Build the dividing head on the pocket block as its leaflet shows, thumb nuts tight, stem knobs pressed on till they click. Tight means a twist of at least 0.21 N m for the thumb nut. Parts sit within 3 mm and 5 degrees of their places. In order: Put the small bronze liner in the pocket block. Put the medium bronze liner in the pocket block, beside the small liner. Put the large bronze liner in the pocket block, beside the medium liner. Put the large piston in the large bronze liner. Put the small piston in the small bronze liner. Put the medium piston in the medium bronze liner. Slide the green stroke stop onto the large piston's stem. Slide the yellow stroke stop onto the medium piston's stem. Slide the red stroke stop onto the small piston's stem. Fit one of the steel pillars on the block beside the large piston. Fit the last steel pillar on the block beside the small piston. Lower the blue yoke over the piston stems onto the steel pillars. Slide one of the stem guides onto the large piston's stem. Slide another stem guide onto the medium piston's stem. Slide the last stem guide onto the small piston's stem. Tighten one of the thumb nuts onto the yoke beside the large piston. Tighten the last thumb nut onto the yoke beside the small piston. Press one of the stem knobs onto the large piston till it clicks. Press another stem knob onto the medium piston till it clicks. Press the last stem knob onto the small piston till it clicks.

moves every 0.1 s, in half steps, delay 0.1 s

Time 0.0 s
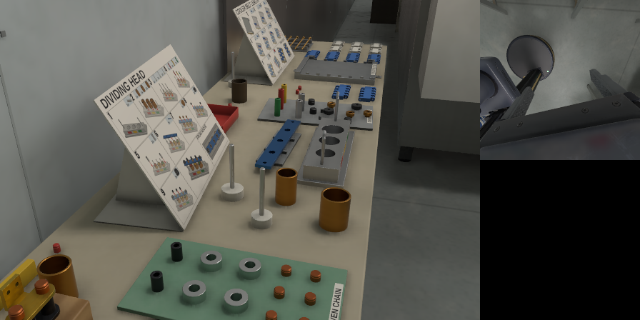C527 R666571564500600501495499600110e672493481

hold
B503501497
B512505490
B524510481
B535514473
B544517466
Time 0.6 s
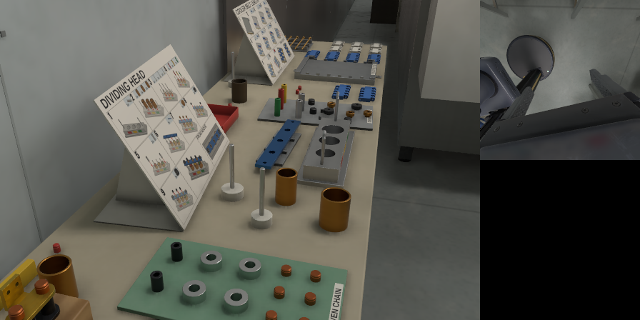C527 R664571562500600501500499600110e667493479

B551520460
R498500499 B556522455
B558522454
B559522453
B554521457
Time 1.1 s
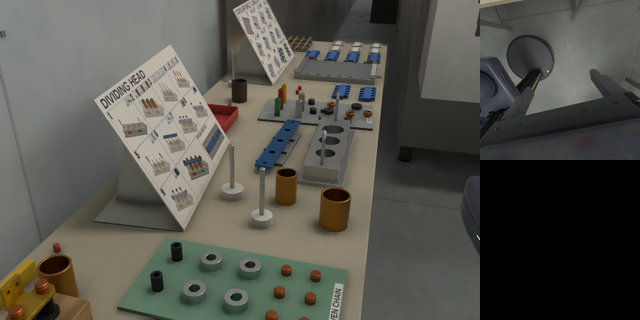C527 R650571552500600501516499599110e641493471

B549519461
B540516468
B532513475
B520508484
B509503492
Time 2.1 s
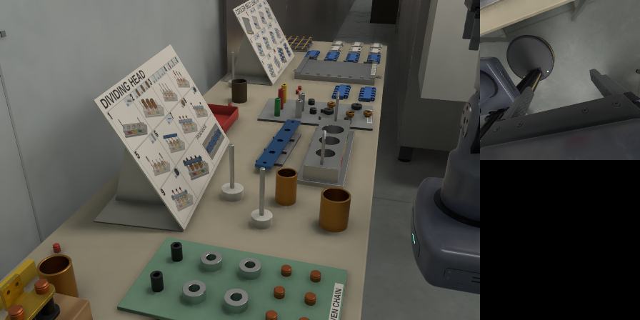C527 R639571547500600501529499596110e616493467

R462510475
R437516461
R421520450
R412522444
R411522443
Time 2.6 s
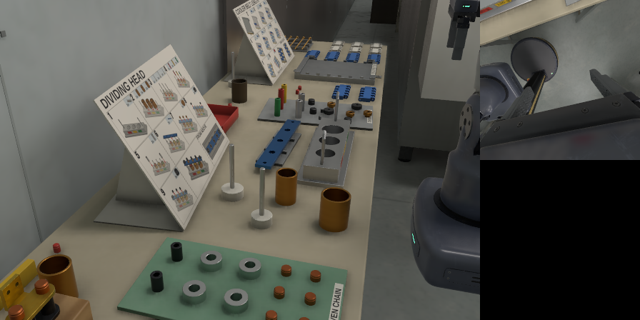C527 R623575537501600501529499596110e613492458

R412522444
R411524443
R412524444
R412524444
R411522446
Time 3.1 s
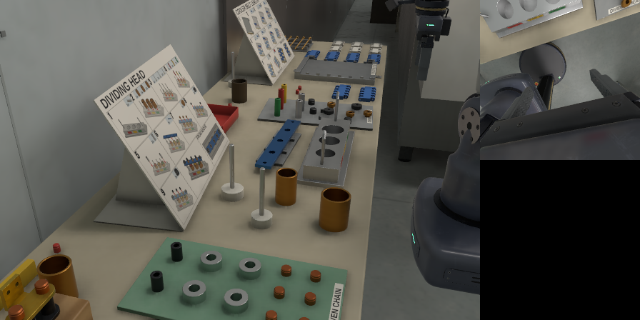C527 R599581522501600501529499596110e612491444

R411522446
R410524445
R410522445
R410522445497500501500
R411524446
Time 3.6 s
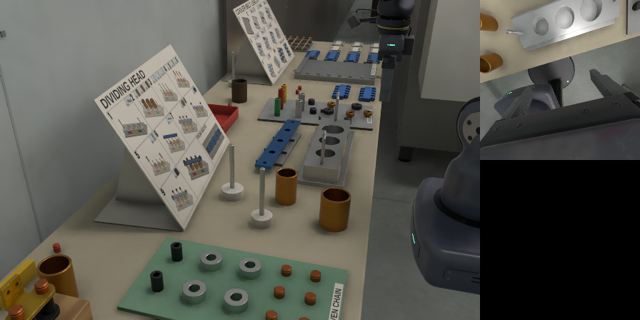C527 R574588506501600501529499596110e615492441

R410524445
R410524445
R408524446
R408522446
R408522446
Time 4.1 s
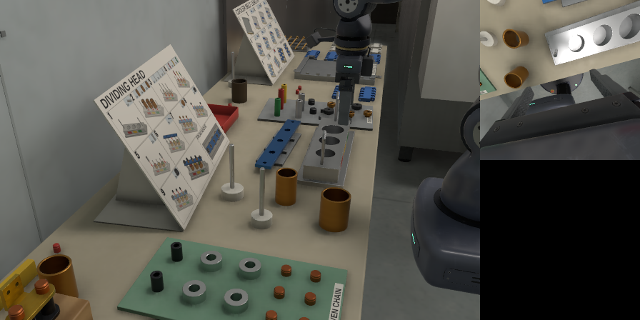C527 R549595490501600500529499596110e610491449

R410522447
R410524447
R410528447
R420544454500500500500
R438560463500500500460
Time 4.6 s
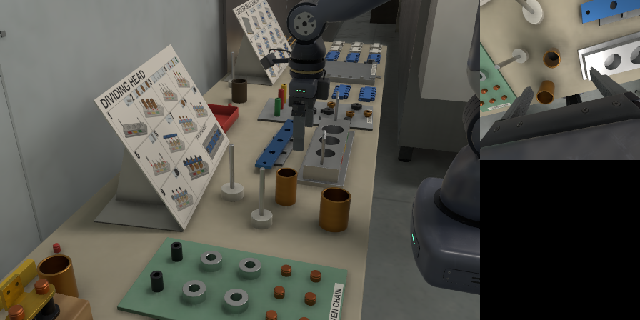C527 R525602475501600500529500596110e593493454

R463560480499500502460
R486546493499500502464
R500524500
R502508501
hold
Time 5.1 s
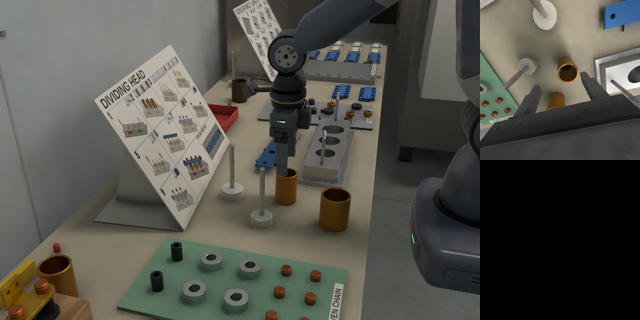C527 R519614471501600500529500596073e579498456

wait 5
R501498503
hold
hold
hold
R506512513
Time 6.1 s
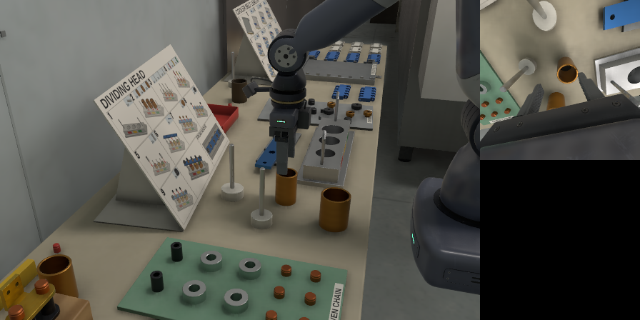C527 R518614471501600500529500596068e579498456

R508526524
R507534522
R505538511
R502540504
R502536501
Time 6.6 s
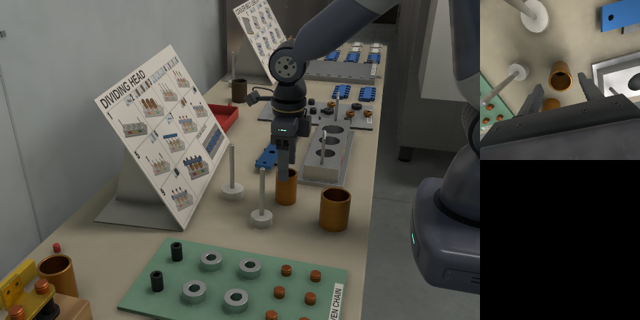C527 R520621475501600500529500596068e574500459

R502520501
hold
hold
R500500500501500503468
hold
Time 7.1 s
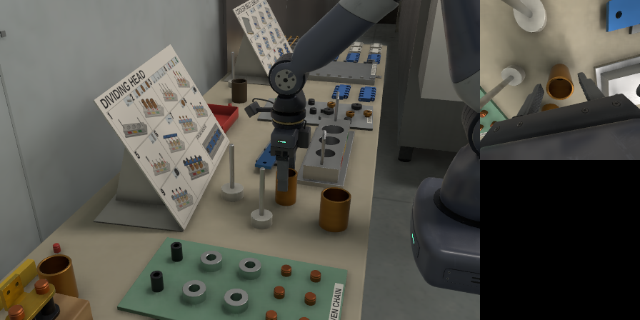C527 R520626476501600500529500596068e571502460

R503498499500500500500
R503498499
hold
hold
R500496500
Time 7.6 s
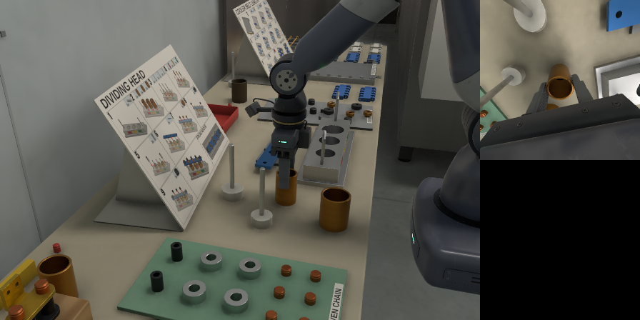C527 R520626475500600500529500596046e571502460

R500480500
R502458501
R506430506500502500500
R508410513500504500500
R516402523500506500500
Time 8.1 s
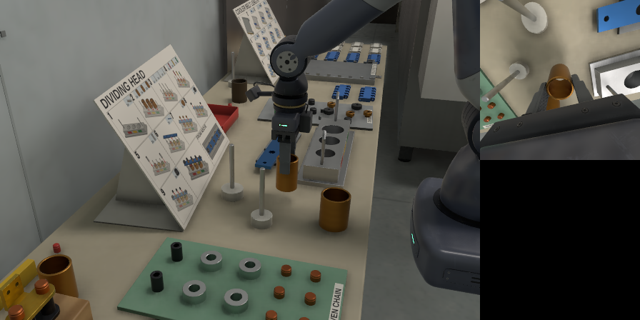C527 R520615476500600500530500595046e577499458

R524408533500508500500
R535420545500514500500
R543428558500518500500
R550444569500520500500
R552464573500522500500
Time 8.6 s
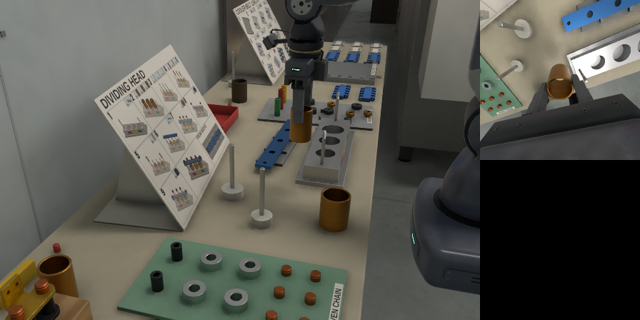C527 R529593488500600500541500591046e595493456

R556486578500522500500
R554508577501522498500
R544536563501518498500
R532558543500512500500
R519568525500508500500
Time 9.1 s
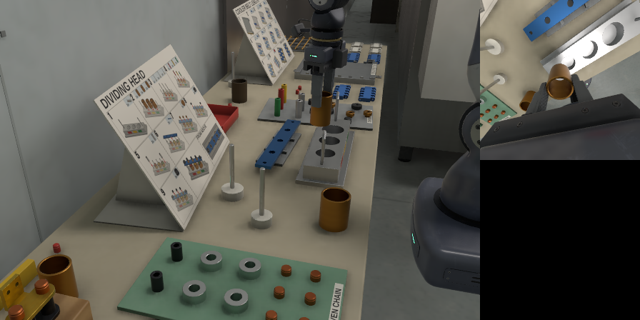C527 R542595507500600500558500582046e598493459

R510566514
R506554506501502498500
R503540502
R503520499
R501504498
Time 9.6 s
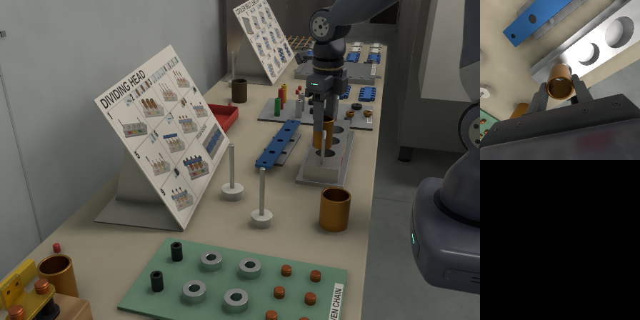C527 R544610510501600500560500580046e591495467

hold
hold
R510508499
R518518502
R513520502
R504518501502500501500
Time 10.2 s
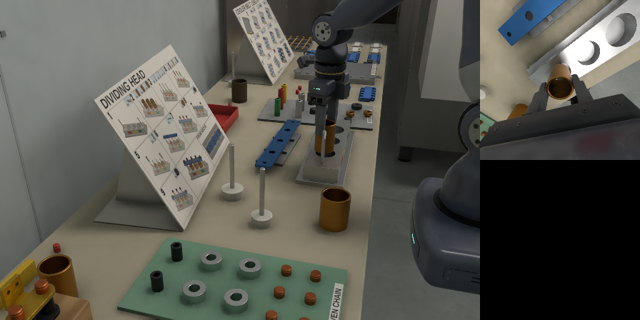C527 R546613510500600500560500580046e591496468

R501528498
R501540498
R500536500
R500522500
R500510500
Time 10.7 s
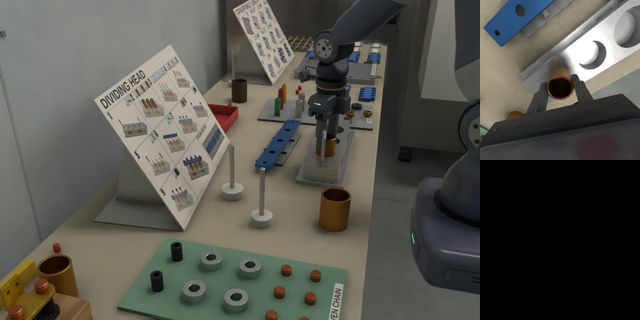C527 R547622510500600500560500580046e586498472

hold
hold
R502498501500500500510
R502498501500500500507
hold
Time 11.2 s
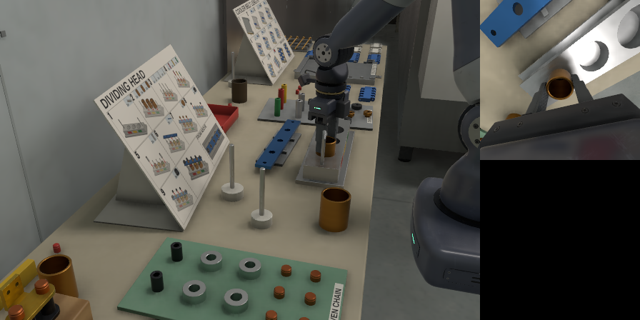C527 R547623511500600500560500580050e585499473

R501500498
R501498498
R501480498
R498456499
R489432491502496501500
R477422480502492501500
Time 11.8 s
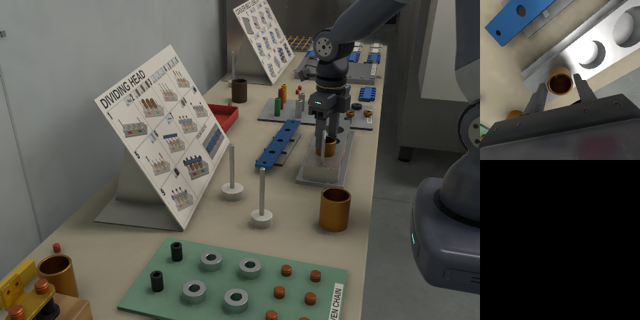C527 R546618510500600500560500580053e588497470

R454440460502488504500
R431464445504482508500
R421482435504478508500
R420492432503476509522
R417498433503476509500
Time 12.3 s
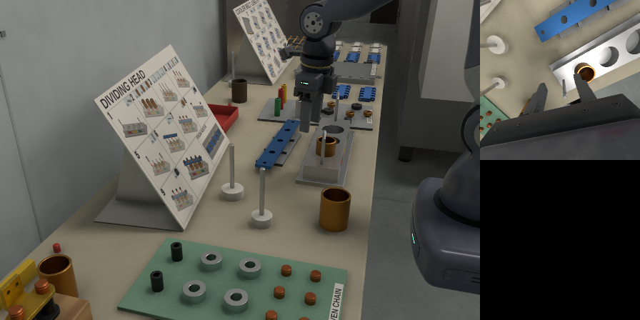C527 R532604498495600504549499587053e592494460

R417498430503476509500
R417496430502476511500
R418496431502478511500
R416496432502476511500
R414498431501476510500
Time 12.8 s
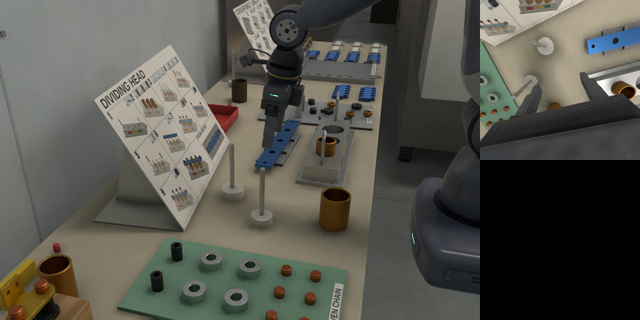C527 R509603479486599505528499596075e584496456

R417498430499476512500
R417496430499476512500
R417494430499476512500
R417496430499476512500
R418496429499478512500
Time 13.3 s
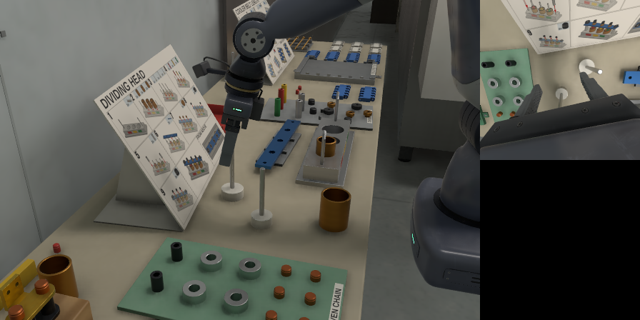C527 R486602459476597502505500600075e572500451

R420496430499478512500
R418496429498476511500
R417494430498476511500
R418494431498476511500
R416494427497476512500
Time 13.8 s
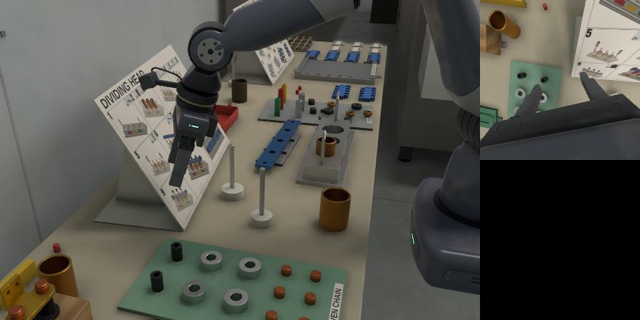C527 R463601439467594495483500599075e559508445

R419494427495476511500
R419494427495476511500
R420494430495478511500
R420496430495478511500
R423506432496478509500
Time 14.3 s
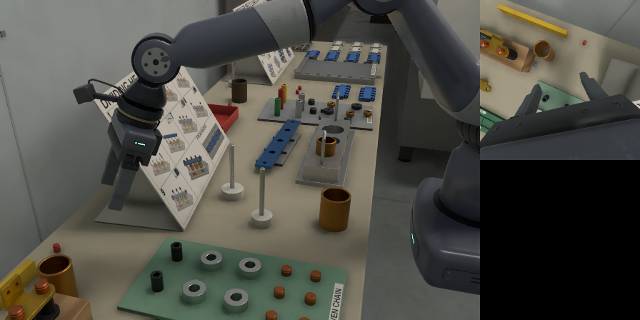C527 R440600418461591484462500592075e544522438

R428520435496478509500
R444546451494484508500
R463568468496490507500
R481566485498494503500
R495546497
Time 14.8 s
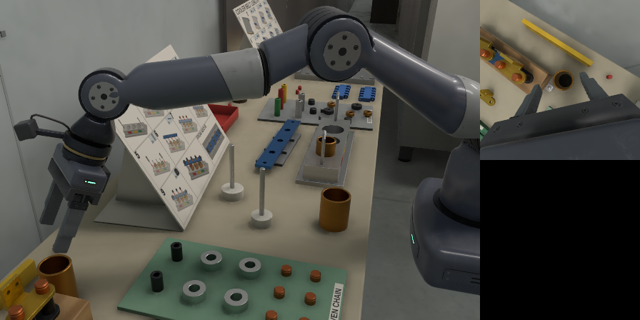C527 R423610402458587474446500584075e530545432

R501522503
R502506504
hold
hold
hold
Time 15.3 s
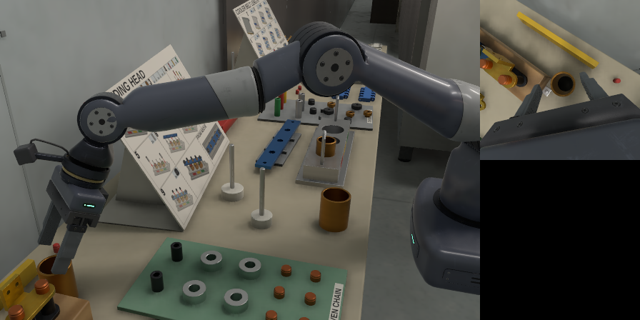C527 R422617401458587473446500584075e528548432

hold
hold
R503496502
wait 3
R505510503
R504522505
R502530504
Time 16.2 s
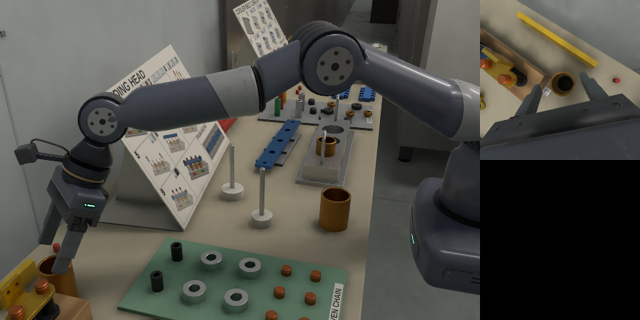C527 R422617402458587473446500584075e528548432

R503532502
R503528502
R502522501
R502512501
hold
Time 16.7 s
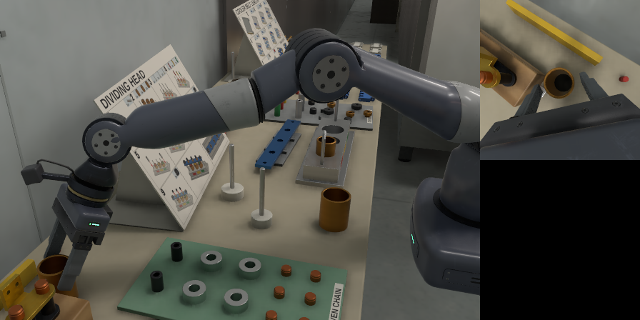C527 R422626402458587473446500584075e527551432

hold
R502496501500500500467
hold
hold
hold
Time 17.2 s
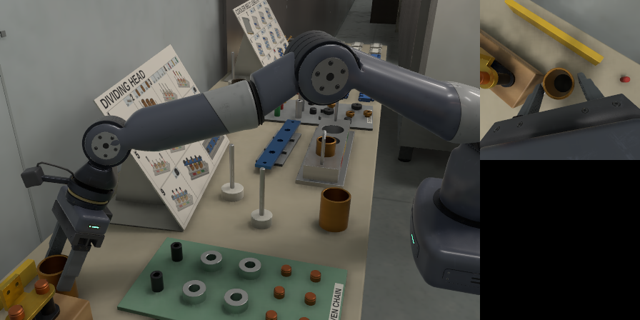C527 R422626402459587473446500584063e527552432

hold
hold
R504494501
R504478501
R503454502499500502500
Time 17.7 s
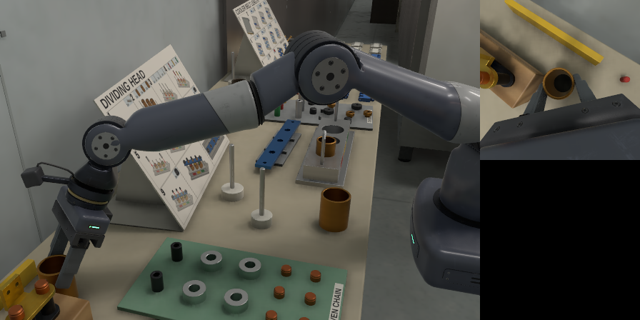C527 R422626402459587473446500584052e527551432

R507422507
R518400517499502502500
R531398530500504500500
R543410540500506500500
R555428551500508500500
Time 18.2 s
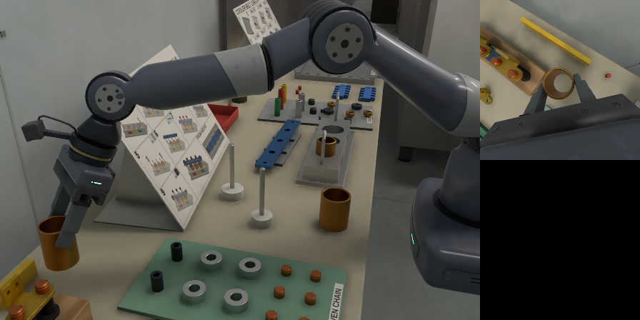C527 R426606406458587474447500585052e533538434

R568444564500510500500
R573466570500512500500
R577480573500512500500
R580486575500512500500
R577488575500512500500
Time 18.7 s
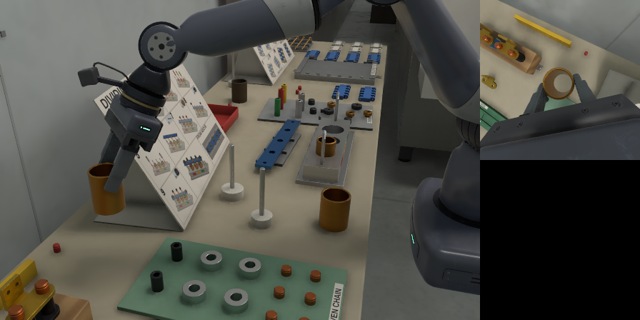C527 R443594423455587478456500590052e550515442

R579490576500512500500
R580490575500512500500
R580490575500512500500
R580490575500512500500
R577490575501512498500
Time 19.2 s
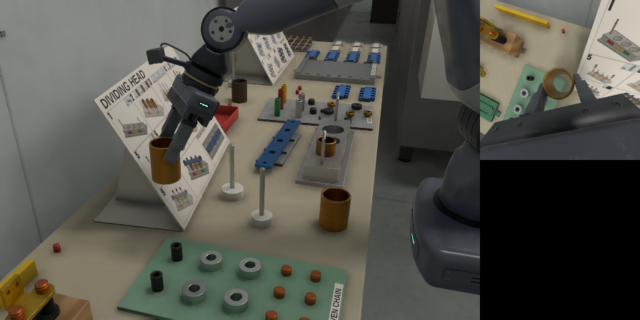C527 R464592443452586483466500594052e568502450

R577490575500512500500
R578490574500512500500
R578490574500512500500
R577492575500512500500
R577492575500512500500
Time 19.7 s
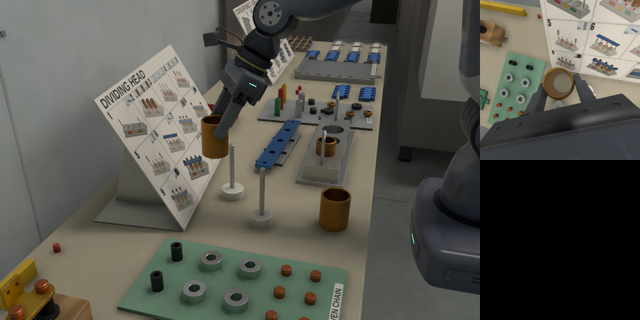C527 R485590464451586489477500597052e585495454

R576490574500512500500
R576490574500512500500
R577492575501512498500
R576492574501512498500
R576490574500512500500
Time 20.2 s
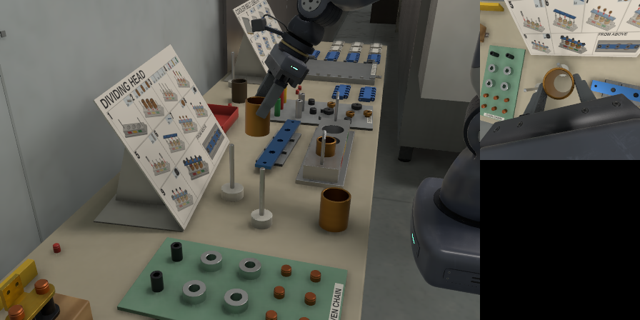C527 R506588485450586494489500599052e599492454

R576490574500512500500
R577490575500512500500
R574492573500512500500
R574494576502512501500
R574496576502512501500
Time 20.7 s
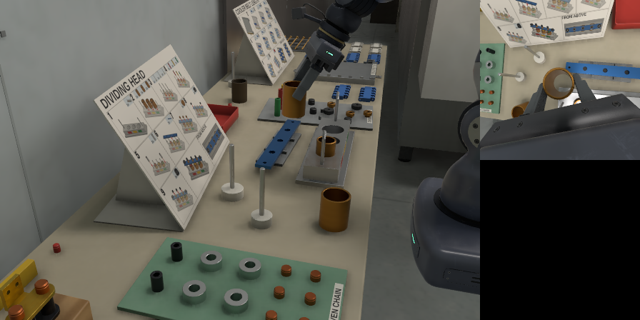C527 R528586506450586500500500600052e607492453

R572510572501512498500
R569528570501510498500
R556548557500508500500
R542562542500508500500
R526568527
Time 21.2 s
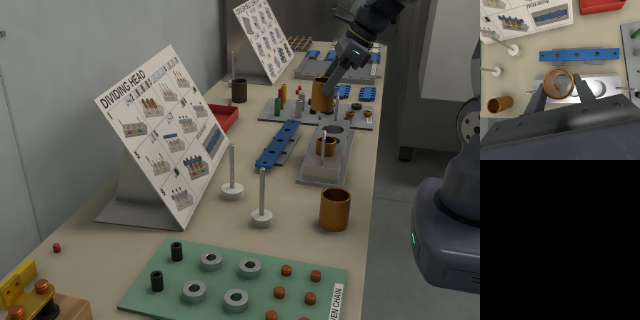C527 R546592524450586505510499600052e606492459

R513566516500502500500
R507556507
R503542502
R503522499
hold
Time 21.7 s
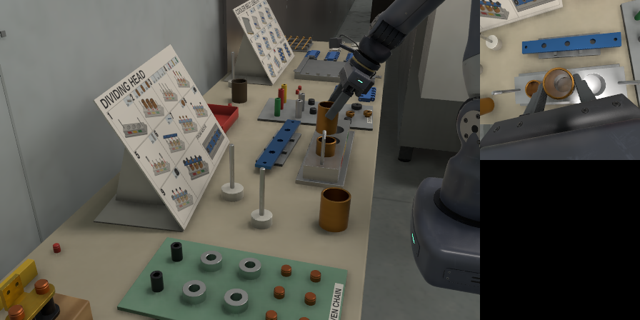C527 R550609529450586507512499599052e601495472

hold
hold
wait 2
R498498499
R498498496
R499498497
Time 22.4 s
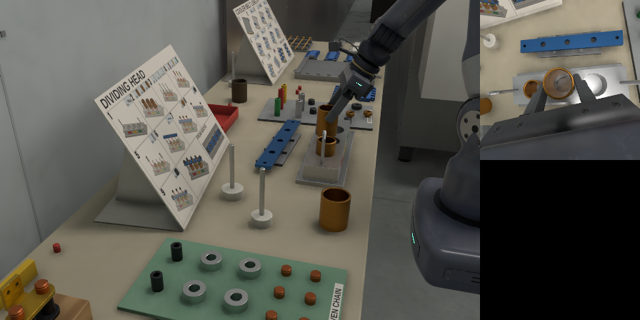C527 R550610528450586507512500599052e601495473

hold
hold
R510508499501500498500
R517520499
R513520502
R506520499498500499500
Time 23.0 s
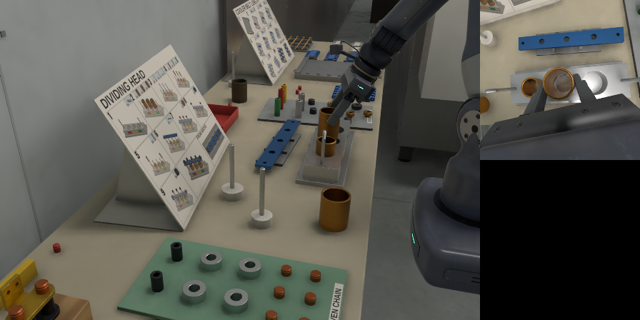C527 R552613528451587507512499599052e601496474

R501530498
R500540500
R500534500
R500522500
R501510498
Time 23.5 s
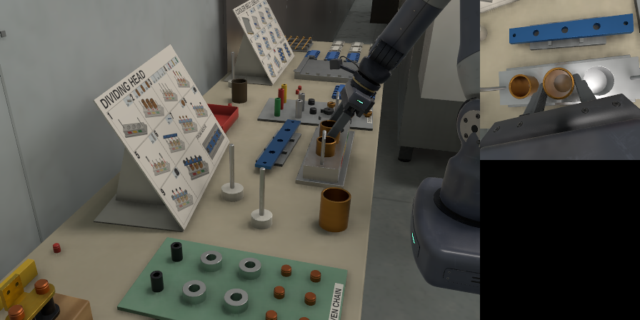C527 R552622528451587506512500599052e598499482

hold
hold
R500498500
R500500500500500500510
R500500500500500500508
hold
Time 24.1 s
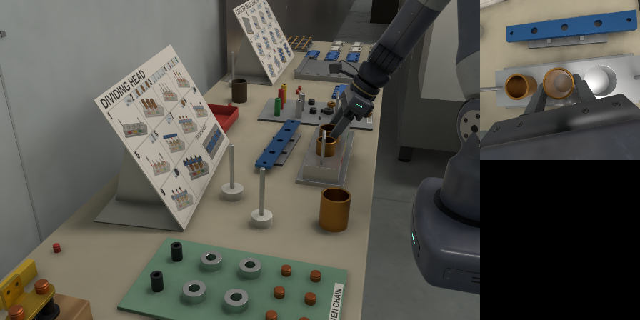C527 R552623528451587506512499599052e597500484

hold
R501496498
R501480498
R501462498
R498446489501500498500
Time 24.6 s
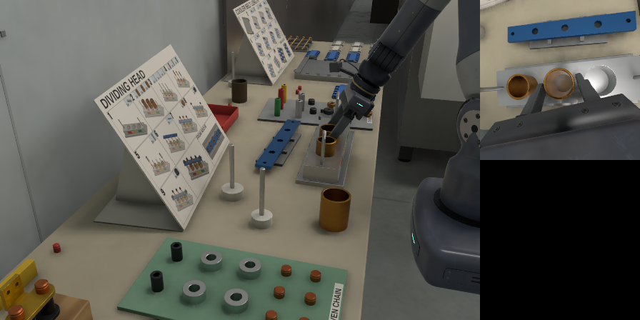C527 R552622528451587506512500599060e598499482

R497440472499500494500
R493458442498500489500
R489478418498500484500
R485492406498500482500
R488494403496500481520
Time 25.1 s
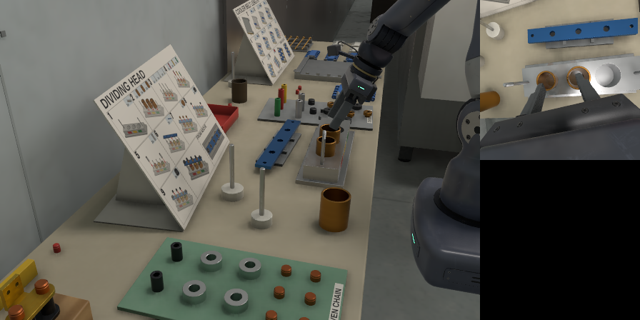C527 R551610516458591506512499599060e603493464

R489494401496498481500
R487492400496498481500
R486492402496500481500
R487492400496502481500
R487492400496500481500
